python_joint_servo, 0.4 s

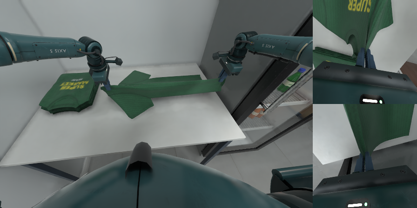R joints 100 46 -116 59 -75 70 -81, 598 -413 973, 14 0 -99, 99 1 14, 4. L joints 105 26 -121 73 -75 66 -48, 590 186 974, 14 1 -99, -99 -1 -14, 5. Torso joints 431. Base. Head -6 48. Camera 108 -8 1357, 66 -7 -74, -10 -99 0
right.servo_j([1.748, 0.810, -2.029, 1.027, -1.313, 1.219, -1.420])
right.gripper.move(0.004)
left.servo_j([1.831, 0.460, -2.120, 1.275, -1.310, 1.146, -0.832])
left.gripper.move(0.005)
torso.move(0.431)
base.move(0.000, 0.000, 0.000)
head.move(-0.104, 0.839)

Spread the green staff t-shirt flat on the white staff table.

right.servo_j([1.819, 0.785, -1.991, 0.971, -1.312, 1.288, -1.445])
right.gripper.move(0.000)
left.servo_j([1.901, 0.454, -2.076, 1.229, -1.294, 1.215, -0.868])
left.gripper.move(0.000)
head.move(-0.104, 0.838)
